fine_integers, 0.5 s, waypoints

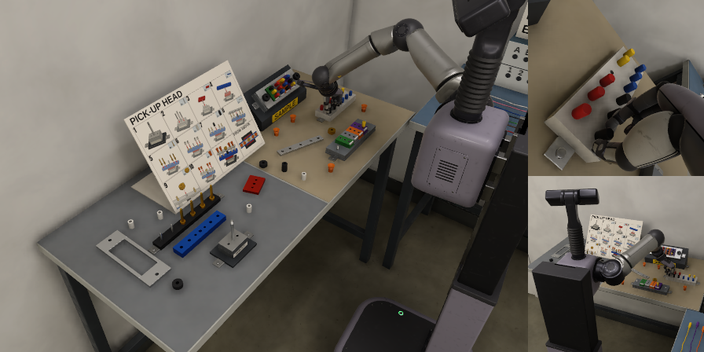R 529 -350 890, 0 0 -100, -9 -100 0, 7, tips 13 26 104, 13 54 105, 6 37 62, -8 34 56. Base. Camera -48 1015 1833, 40 -64 -65, -85 -53 0
52935,-35002,88965,-31367,1391,-39,687,1291,2560,10419,1295,5360,10539,564,3654,6177,-827,3382,5557,0,0,0

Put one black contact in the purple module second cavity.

52913,-34988,88953,-31370,1426,-54,125,1285,2804,10415,1354,4804,10547,560,3730,6165,-829,3381,5568,-14,-10,-3
